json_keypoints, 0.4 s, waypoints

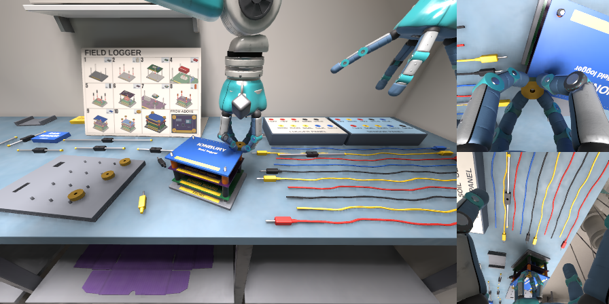R 471 -300 205, -2 15 -99, -82 56 10, 116, tips 0 -65 123, 96 0 109, 0 65 123, -96 0 109. L 435 -23 99, 0 0 -100, -64 77 0, 16, tips 0 14 122, 15 0 122, 0 -15 122, -15 0 122. Base. Head 0 34. Camera 164 0 265, 83 0 -56, 0 -100 0
{"right": {"points": [473.9, -318.6, 323.9, 527.4, -338.0, 198.3, 415.4, -262.2, 212.4], "thumb": [0.0, -64.6, 123.4], "index": [96.0, 0.0, 108.6], "middle": [0.0, 64.7, 123.0], "ring": [-96.0, 0.0, 108.6]}, "left": {"points": [434.5, -23.7, 219.2, 423.3, -9.2, 99.2, 446.3, -37.1, 99.1], "thumb": [0.0, 14.2, 121.5], "index": [14.8, 0.0, 122.1], "middle": [0.0, -15.4, 121.9], "ring": [-14.8, 0.0, 121.6]}, "base": [0.0, 0.0, 0.000], "head": [0.002, 0.600]}

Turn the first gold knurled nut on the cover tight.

{"right": {"points": [474.9, -318.3, 323.5, 528.2, -337.8, 197.9, 416.4, -262.1, 212.0], "index": [96.1, 0.0, 108.5], "middle": [0.0, 64.4, 122.9], "ring": [-96.1, 0.0, 108.5]}, "left": {"points": [436.3, -22.8, 215.8, 430.5, -13.3, 95.9, 442.9, -31.0, 95.8], "thumb": [0.0, -12.1, 101.5], "index": [-24.3, -1.0, 88.0], "middle": [1.0, 23.6, 86.9], "ring": [22.2, -2.0, 90.6]}}
